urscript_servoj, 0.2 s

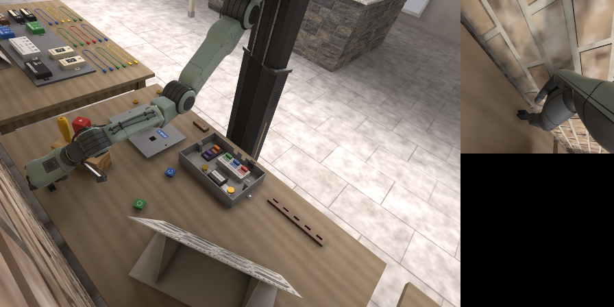R joints -23 48 50 -39 -63 10, 848 185 71, 15 -51 -84, 98 17 7, 15, tips 20 32 149, 20 80 150, 8 52 90, -13 49 80. Torso joints 631. Base. Camera 728 876 835, -47 -53 -71, -84 51 17
servoj([-0.4074, 0.8313, 0.8699, -0.6809, -1.1058, 0.1828])
rq_move(222)
set_thumb([0.020, 0.032, 0.149])
set_index([0.020, 0.080, 0.150])
set_middle([0.008, 0.052, 0.090])
set_ring([-0.013, 0.049, 0.080])
set_torso([0.631])
set_base([0.000, 0.000, 0.0000])

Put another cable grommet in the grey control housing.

servoj([-0.3936, 0.8264, 0.8160, -0.7112, -1.0601, 0.2302])
set_base([0.000, 0.000, -0.0001])
